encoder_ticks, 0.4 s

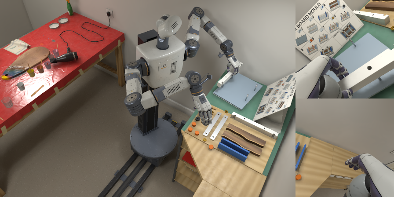R joints 102 30 -74 104 -110 98 -111, 551 -73 1222, 0 0 -100, 100 0 0, 96, tips 15 -12 123, 21 106 124, 4 106 125, -13 107 122, -28 104 102. L joints 76 140 -102 128 83 -30 4, 215 550 974, 0 0 -100, -97 -25 0, 24, tips 14 -25 124, 23 -64 126, 5 -64 125, -10 -42 56, -22 -42 51. Torso joints 739. Base. Camera 1120 -781 2296, -57 36 -74, 53 85 1
3213,2391,1207,3230,798,3161,790,96,15,-12,123,21,106,124,4,106,125,-13,107,122,-28,104,102,2909,3645,889,3509,2988,1710,2099,24,14,-25,124,23,-64,126,5,-64,125,-10,-42,56,-22,-42,51,739,0,0,2048

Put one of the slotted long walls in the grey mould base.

3213,2392,1207,3231,798,3161,790,96,15,-12,123,21,106,124,4,106,125,-13,107,122,-28,104,102,2938,3619,798,3487,2907,1763,2140,9,17,-58,112,21,-46,119,5,-48,118,-10,-43,56,-22,-42,51,739,0,0,2048
